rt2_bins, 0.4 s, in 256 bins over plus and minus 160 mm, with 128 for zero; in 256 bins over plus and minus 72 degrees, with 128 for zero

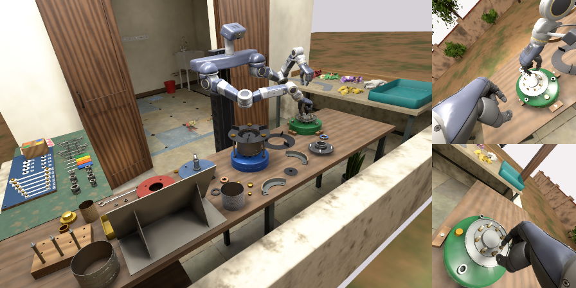R 498 269 136, 2 6 -100, 25 97 6, 10, tips 15 29 124, 15 66 126, 7 43 74, -10 40 66, -22 39 59. L 369 412 287, -1 -1 -100, -100 9 1, 10, tips 15 -29 125, 15 -64 125, 7 -43 74, -10 -40 66, -21 -39 60. Base. Camera 1523 -1030 782, -77 44 -47, 53 84 -9

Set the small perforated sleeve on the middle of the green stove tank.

0 127 128 192 128 128 128 229 128 128 128 128 128 128 128 128 128 128 128 128 128 128 128 128 128 128 128 128 128 228 128 128 128 128 128 128 128 128 128 128 128 128 128 128 128 128 128 128
